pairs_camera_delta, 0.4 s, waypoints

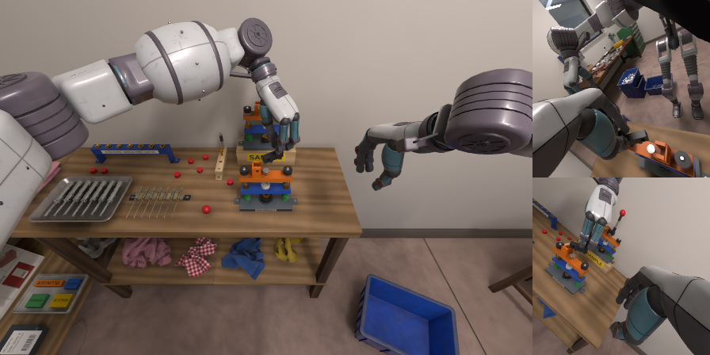R 248 -8 528, 0 69 72, -17 -71 68, 37, tips 21 30 153, 33 87 154, 9 87 155. L 34 -90 616, 4 72 69, -67 -49 55, 4, tips 21 -44 153, 34 -69 155, 9 -67 154. Base. Head 0 46. Camera 620, 0 -69 -72

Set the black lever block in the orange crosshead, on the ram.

R: position x=+0 y=+0 z=+0 grip=+1 thumb thumb_x=+0 thumb_y=+0 thumb_z=+0 index index_x=+0 index_y=+0 index_z=+0 middle middle_x=+0 middle_y=+0 middle_z=+0 | L: position x=+4 y=+24 z=+25 rotation rx=-0.2 ry=+6.2 rz=+7.2 grip=-4 thumb thumb_x=+1 thumb_y=-13 thumb_z=-4 index index_x=-2 index_y=+7 index_z=-3 middle middle_x=-1 middle_y=+6 middle_z=-3 | base forward=+0 left=+0 turn_left=+0.0
